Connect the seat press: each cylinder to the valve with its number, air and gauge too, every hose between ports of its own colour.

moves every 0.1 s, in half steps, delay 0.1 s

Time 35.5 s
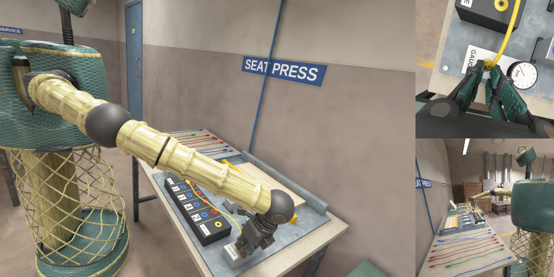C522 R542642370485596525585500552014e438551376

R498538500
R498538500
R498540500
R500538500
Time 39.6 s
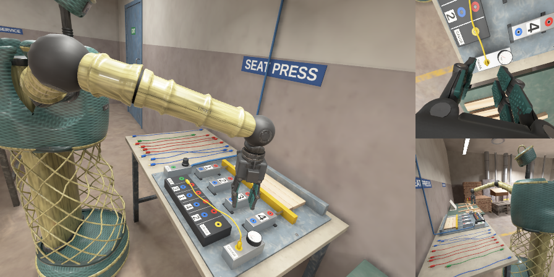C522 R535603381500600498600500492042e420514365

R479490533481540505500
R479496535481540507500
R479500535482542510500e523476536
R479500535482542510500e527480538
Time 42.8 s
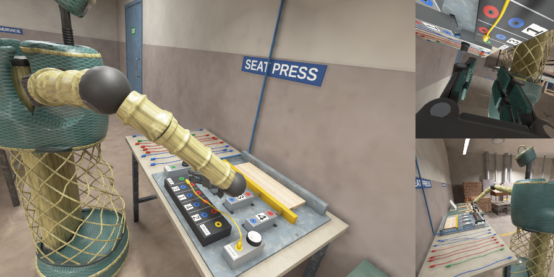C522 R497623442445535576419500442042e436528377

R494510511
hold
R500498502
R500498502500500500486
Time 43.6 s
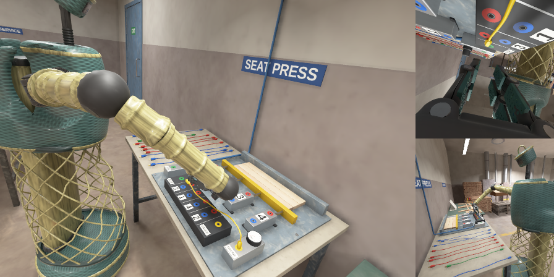C522 R495628447449534579416500446028e436531376

R480544538500504500500
R483540534500504500500e502522498
R488532529
R489526521
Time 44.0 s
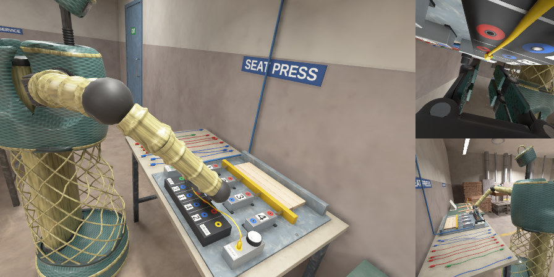C522 R491638455451533580415500448028e437535377

R493518517
R494514513
R497508508
hold
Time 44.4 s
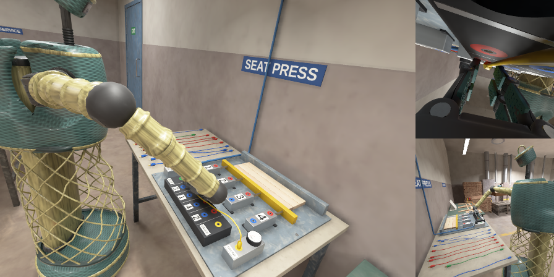C522 R489642458451533580415500448028e439537378

hold
R499502504500502500490
R499502504500502500490
R500502502498500500490
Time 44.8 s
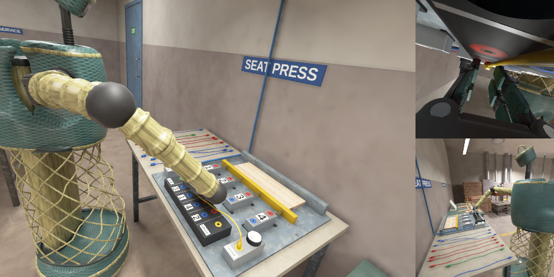C522 R489642458451533581414500449022e439537378

R500502502498500500483
hold
R498502500500500500500
R498498500
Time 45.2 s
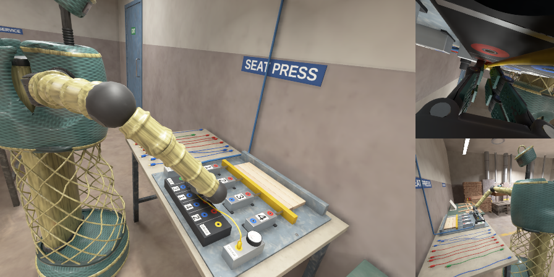C522 R490642458451534581414499449014e439537378

R501476496498500500500
R505450491494498497500
R509436481487498492500
R509436477481498489500
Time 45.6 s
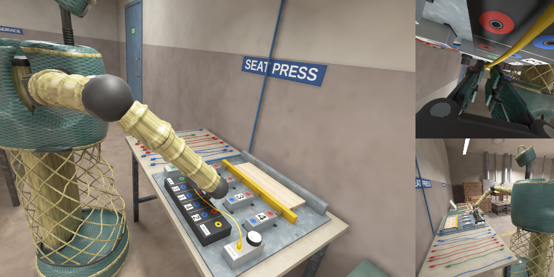C522 R490635456452537579415499448014e437533377

R511448477481500489500
R511466483485500492500
R507484491491498495500
R502496498
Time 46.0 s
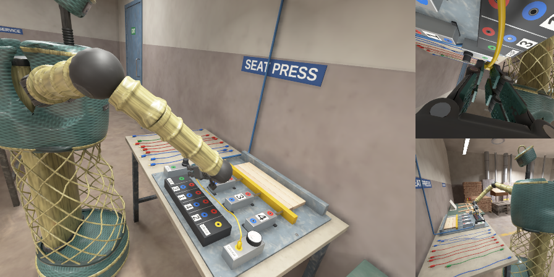C522 R493625452455550574415500448014e433519376

R500500502500500500500
hold
hold
hold
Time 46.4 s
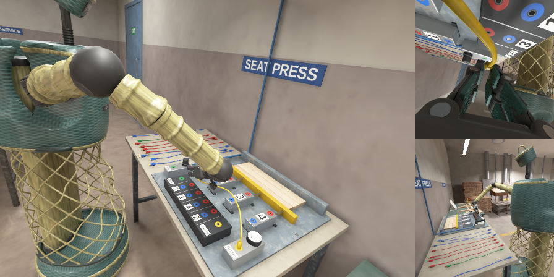C522 R493625452455550573415499448014e433518376

R500498502
R499498504
Re497504495
hold
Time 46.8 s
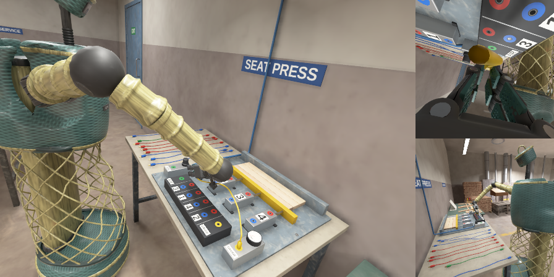C522 R493625452455550573415500448014e433518376

hold
hold
hold
hold
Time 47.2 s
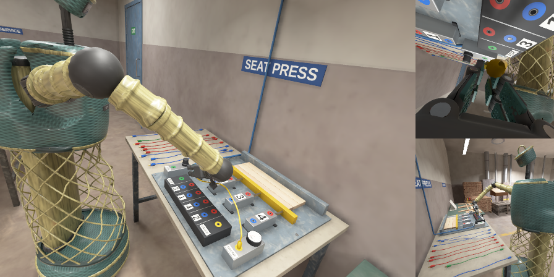C522 R493625452455550574415500448014e432519376

R506484485489500494500
R515468470477500489500
R520454462470500483500
R525450457465500479500
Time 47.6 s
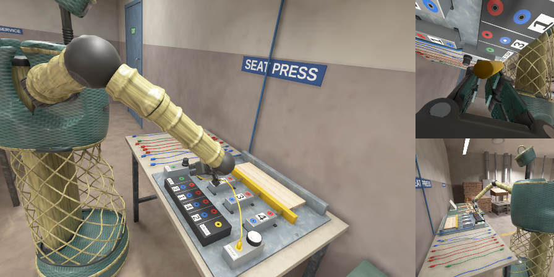C522 R495621447458561568415499448014e431513376

R527450453461498476500
R525454453461498478500
R527456453461500478500e477418535
R527456453461500478500
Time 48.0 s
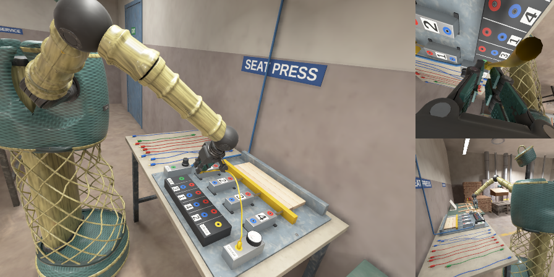C522 R501610437471583547415499448014e425493382

R527458451461498478500
R527460451461498478500
R530464448461500476500
R533470444461500476500
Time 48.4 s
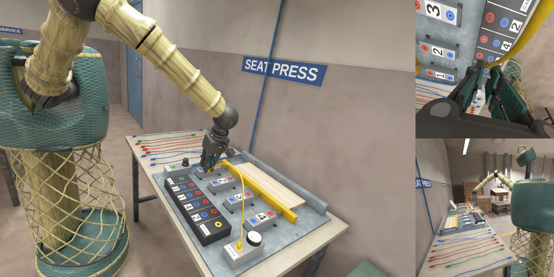C522 R507601426486597521415499448014e420477391

R535484439461500478500e502448571
R535500439459500478500e513460579
R533528444459500476500
R530550450461498476500
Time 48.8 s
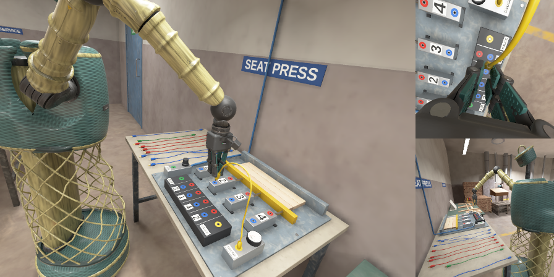C522 R515600412504600493415499448014e420465406

R521572465468498481500
R513592478476500486500
R508604487485500492500e571548577
R505604495e564560544
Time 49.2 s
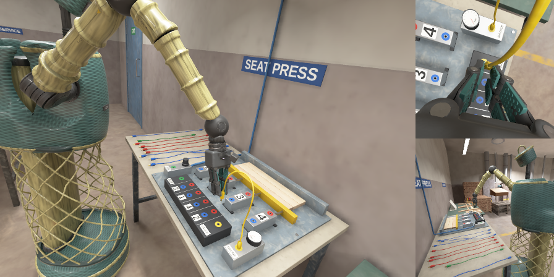C522 R519616405516595473415499447014e432467428

R501590496498500498500e552556528
R498568500e536544517
R497536504
R497510504
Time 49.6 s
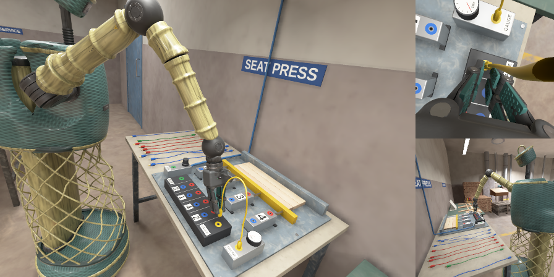C522 R519634404517594471415499448014e443478435

hold
hold
R500508498
R503516496502500502500
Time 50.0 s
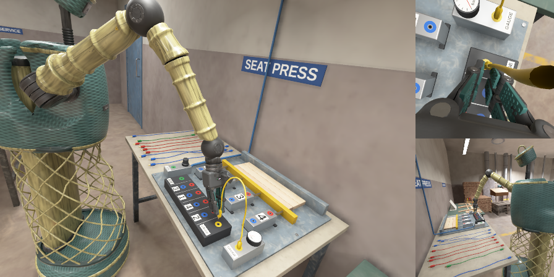C522 R519634404517594471415500448014e444479435

R501520496
R499522496
R498520498
R500516502
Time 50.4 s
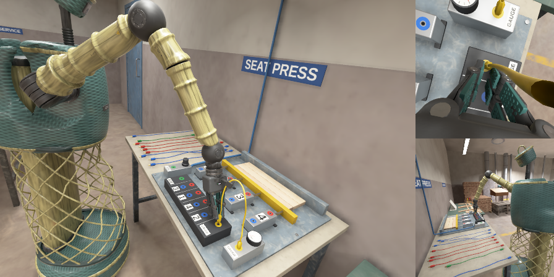C522 R519639403516595472415499448014e446483434

R500510502
R500508502
hold
R500506500502500502500
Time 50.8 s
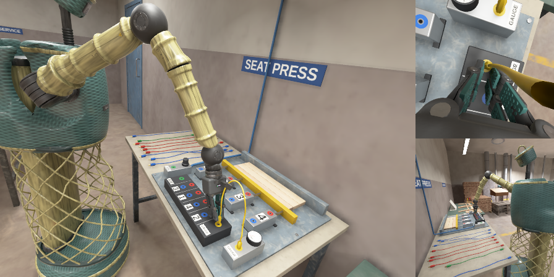C522 R520641403517594471415499448014e447484435

hold
hold
R498512500
R500518500
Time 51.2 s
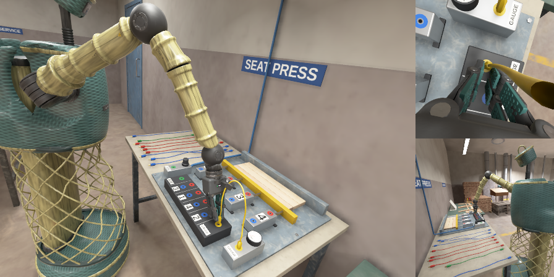C522 R520641403516595472415499448014e447484434

R500514502
R500506500502500502510
R498504500502500500507
hold
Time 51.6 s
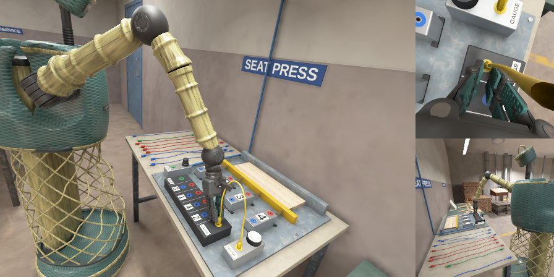C522 R520642403516595472415499448022e448485435

hold
R500496502502500502500
R500492500505500505500
R503486496513500508500
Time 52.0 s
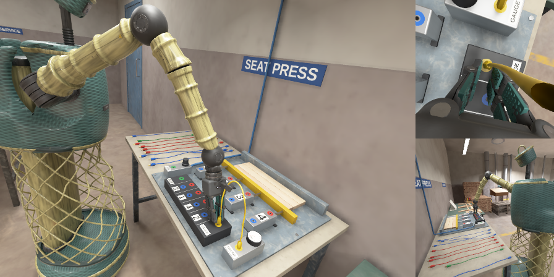C522 R519642403515595473415499447021e447485434

R503482496519500511500
R501480494522500513500
R501480496521500511500e466518400
R502484498515500508500e476516430
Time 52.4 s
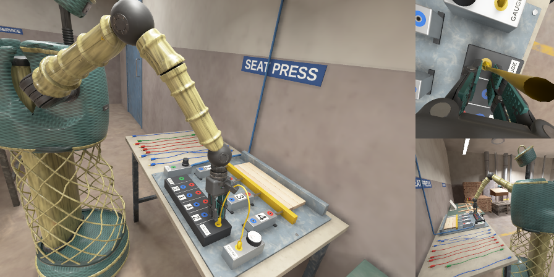C522 R520638402507599486415499448021e441487413

Re487512462
hold
hold
R500498500500500500479
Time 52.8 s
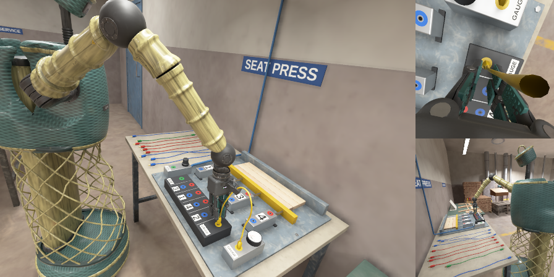C522 R520637402504599491415499447021e438489404

hold
hold
R498500502
R498502502
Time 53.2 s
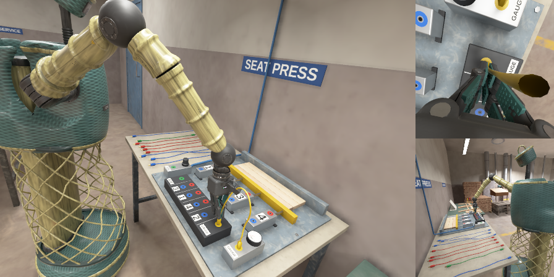C522 R520637402504600491415499447003e438489404

R498506502
R498514502
R498520500
R498526500
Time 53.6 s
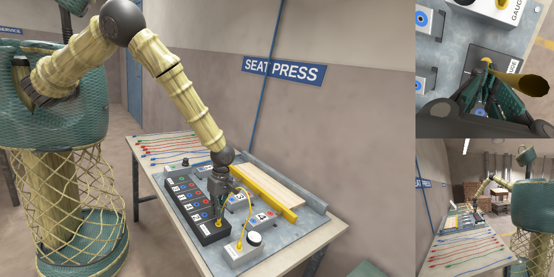C522 R520637402505599490415499448003e438489404

R498532498
R497538495
R496540497
R496542497
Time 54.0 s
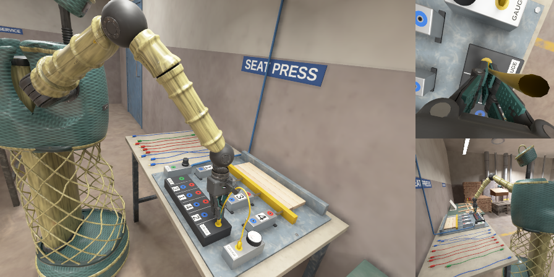C522 R520638402506599489415499448003e439489405

hold
hold
hold
R496542497
R496546497
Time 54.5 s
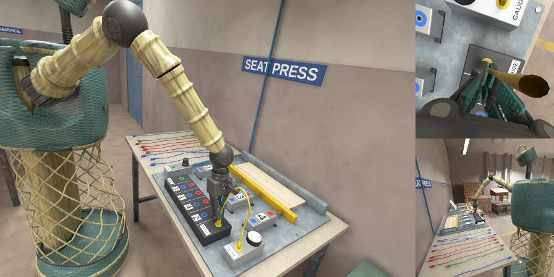C522 R520638402506599489415499447003e440489406

hold
R496544497
R496532497
R498516498
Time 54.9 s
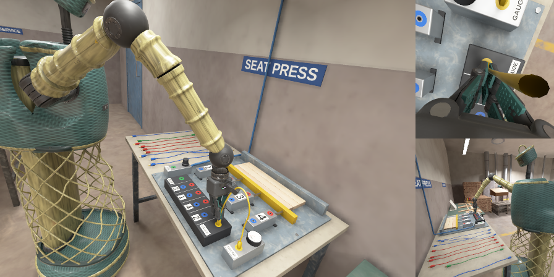C522 R520638402506599489415499447003e440489407

R498500498
R498488500
R498486500
R500488502
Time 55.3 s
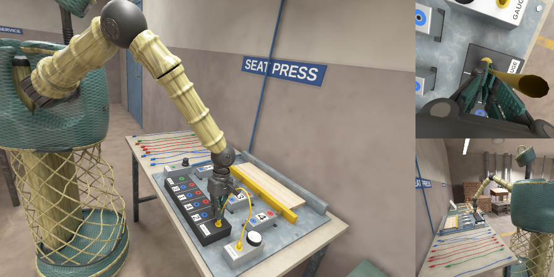C522 R520638402504600491415499447003e438489405

hold
hold
R498498502500500500500
hold
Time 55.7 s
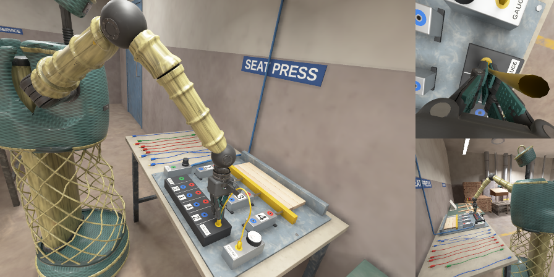C522 R520638402503600492415498447003e438489404

hold
hold
hold
R498494502500500500521
hold
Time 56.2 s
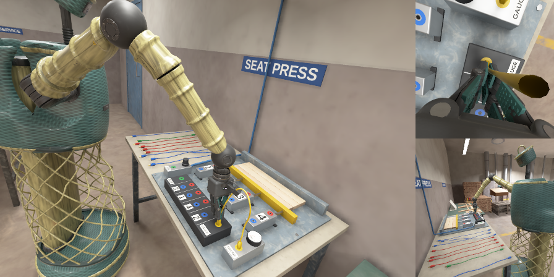C522 R520638402503600492415499447003e438489404

hold
hold
hold
R500480500498500498500
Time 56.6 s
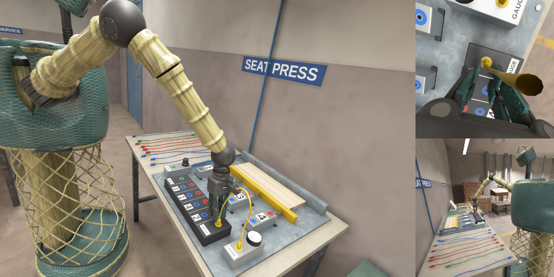C522 R520637402503600492415499447024e438489404

R500448500498500498518
R497418504
R495402507502500500500e453448489
R492396515506496503500e446450480
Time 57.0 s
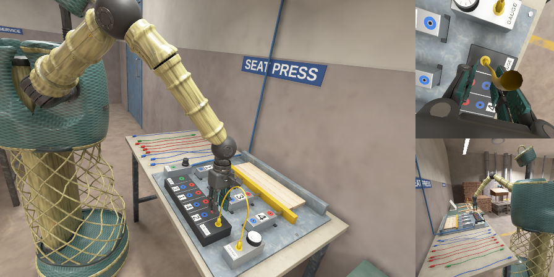C522 R520627402505599491415499447043e434482405

R487400522507490505500e447458474
R480408538511484510500
R474418555516478513500
R463440569518474515500
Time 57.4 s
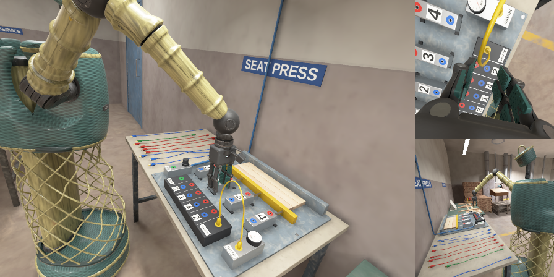C522 R517605407502600497419500441042e422472400

R455464582519472519500e482502473
R452488590519470521500e499516478
R452506592519468523500e514524488
R450522594519468525500e527532496
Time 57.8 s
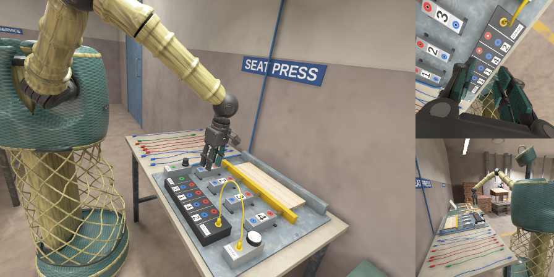C522 R508596424489599509433499426042e418471394

R450530594519468525500e538538504
R450534592518466527500e547542513
R453536588516468529500e553544522
R454536582512468528500e556544531
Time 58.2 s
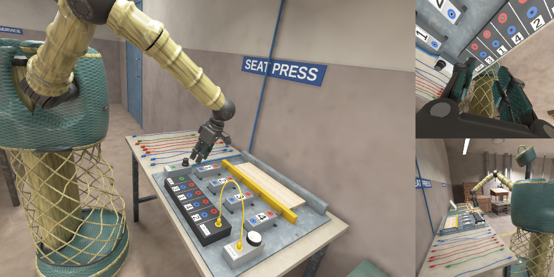C522 R497601444467593516454499411042e425478396

R456534578510468526500e555542536
R458534577510470526500
R459532575508472527500
R459532575504472527500
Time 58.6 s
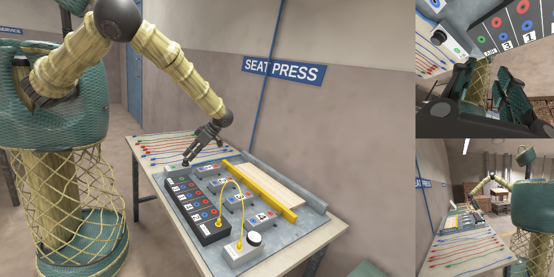C522 R487608461446583513477500403042e437487404

R459532575504470527500e557546565
R456532578502468529500e558552573
R454534580500468530500e558554587
R451536584498468530500e554556597
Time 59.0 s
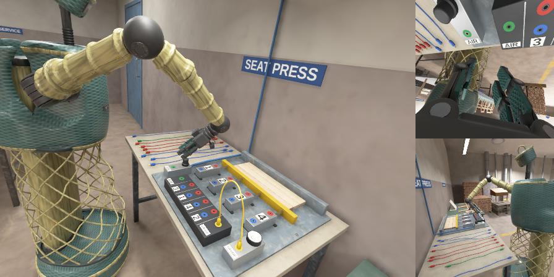C522 R478615478428569499500499400042e449497419

R451538586498468530500e552560603
R453538586496468528500e545562608
R453538584492470525500e539566609
R451538584492472525500
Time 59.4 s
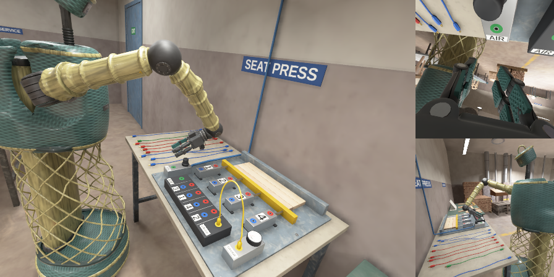C522 R467623496417551478525500403042e460510442

R452540582492474525500
R452544578491476521500
R451548574491478517500
R457546558494482513500e505564578
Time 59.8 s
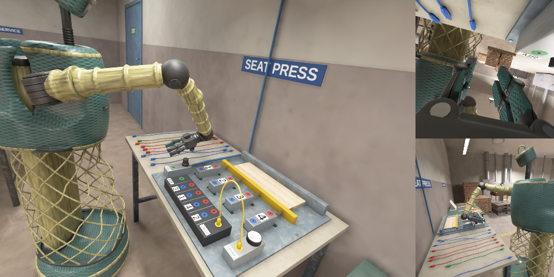C522 R457633514416533458545500411042e466525467

R466540541495490507500e503554549
R479528521497496504500e500530526
R493512507
hold
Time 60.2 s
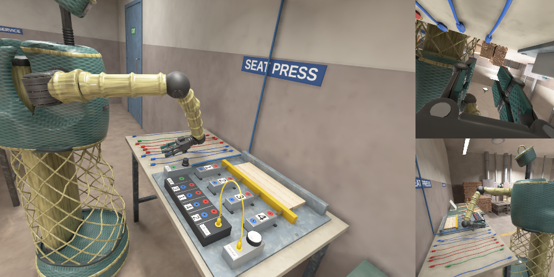C522 R449641524418525448553500415042e466536480

hold
hold
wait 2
R500498498
hold
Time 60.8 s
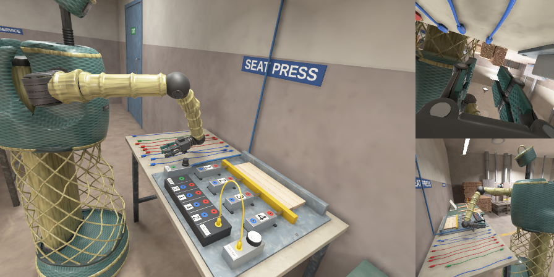C522 R449642524418525449553500415042e466536480

hold
hold
R489512494500500500486
R475526488
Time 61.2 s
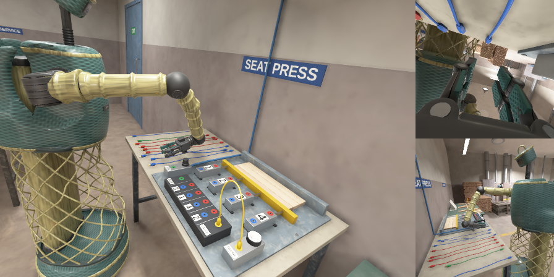C522 R449641524418525449553500415042e466536480

R466536485
R462540484
R464538485
R468534485e504522488
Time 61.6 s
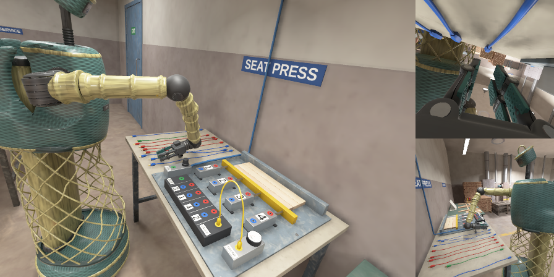C522 R442649521418525449553500415028e467539479

R473526488
R481520491
R485516494
R488512496
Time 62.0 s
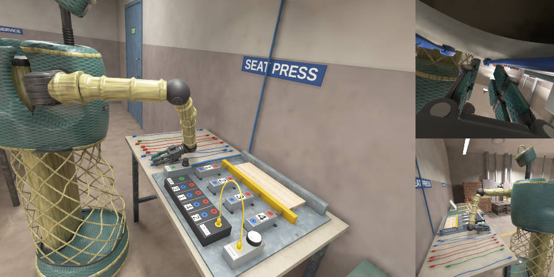C522 R436655518418525449553500415028e467543478

hold
R496504499500500500500
hold
hold
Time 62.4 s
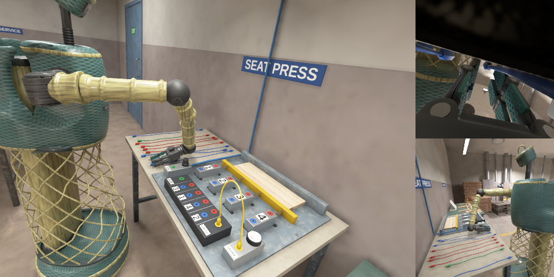C522 R435656518418525449553500415028e467544478

R496504499500500500490
R496504499500500500490
R496504499500500500490
R498504498500500498482
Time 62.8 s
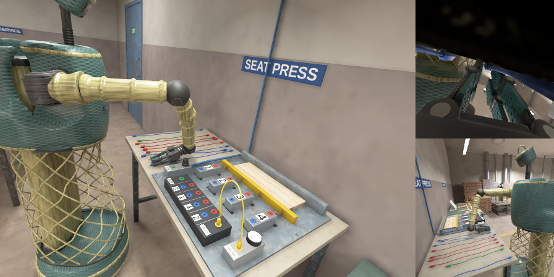C522 R435656518418525449553500415018e467544478

hold
hold
R500488498
R500462500503500494500
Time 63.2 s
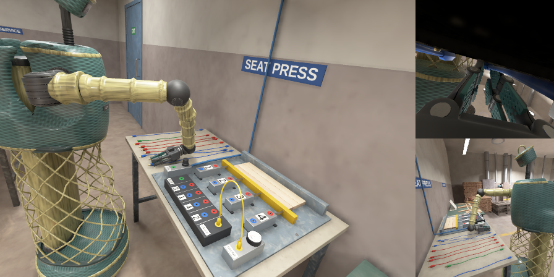C522 R435656518418525449553500415014e467544478

R499430506505500491500e495428481
R497408510506500489500e489408476
R494396513508502487500e484396473
R493394519511502483500e476386472
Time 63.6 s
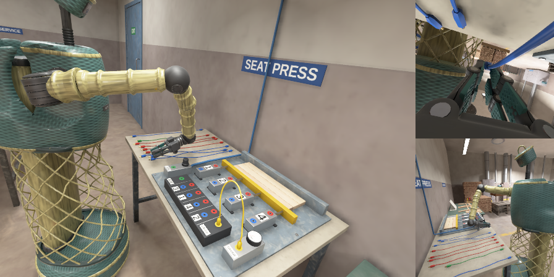C522 R434640519420534450553500415014e466529474

R491396521511504481500e470388471
R489394523511504481500e464390468
R489396523511504481500e460394468
R489398523513504480500e454398467
